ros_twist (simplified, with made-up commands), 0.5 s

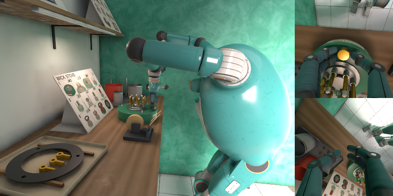R 428 -379 256, -1 -1 -100, -83 56 0, 15, tips 0 -16 145, 12 16 146, -12 15 147. L 394 -76 79, 2 -11 -99, -19 98 -12, 31, tips 0 24 145, 12 -24 147, -12 -24 147. Base. Camera 148 945 386, 26 -94 -24, -96 -27 4

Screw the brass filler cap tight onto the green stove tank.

right_twist: {linear: {x: 0.000, y: 0.000, z: 0.000}, angular: {x: 0.00, y: 0.00, z: 0.00}}
right_gripper: {position: 0.015}
right_thumb: {thumb_x: 0.000, thumb_y: 0.000, thumb_z: 0.000}
right_index: {index_x: 0.000, index_y: 0.000, index_z: 0.000}
right_middle: {middle_x: 0.000, middle_y: 0.000, middle_z: 0.000}
left_twist: {linear: {x: -0.002, y: -0.002, z: 0.002}, angular: {x: 0.00, y: 0.00, z: 1.59}}
left_gripper: {position: 0.032}
left_thumb: {thumb_x: 0.000, thumb_y: 0.000, thumb_z: 0.000}
left_index: {index_x: 0.000, index_y: 0.000, index_z: 0.000}
left_middle: {middle_x: 0.000, middle_y: 0.000, middle_z: 0.000}
cmd_vel: {linear: {x: 0.000, y: 0.000}, angular: {z: 0.000}}
